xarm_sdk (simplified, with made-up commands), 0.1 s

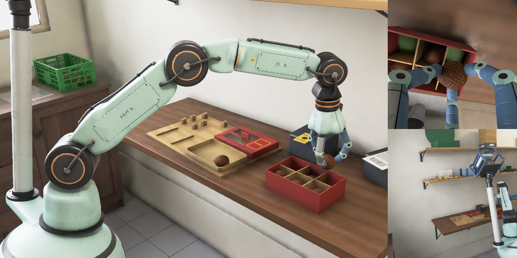R 498 -389 119, 5 -3 -100, -28 -96 1, 35, tips 0 -26 146, 24 14 146, -20 11 146. Base. Camera -412 -925 675, 59 70 -41, 75 -66 -5
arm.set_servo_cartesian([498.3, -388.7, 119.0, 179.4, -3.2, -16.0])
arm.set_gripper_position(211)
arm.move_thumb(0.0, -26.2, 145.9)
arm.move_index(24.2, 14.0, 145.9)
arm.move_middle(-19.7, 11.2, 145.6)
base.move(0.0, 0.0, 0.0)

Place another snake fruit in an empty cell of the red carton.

arm.set_servo_cartesian([501.7, -401.6, 105.1, 179.9, -0.4, -16.0])
arm.set_gripper_position(124)
arm.move_thumb(0.0, -19.2, 143.2)
arm.move_index(14.9, 8.6, 142.5)
arm.move_middle(-10.9, 6.4, 141.8)
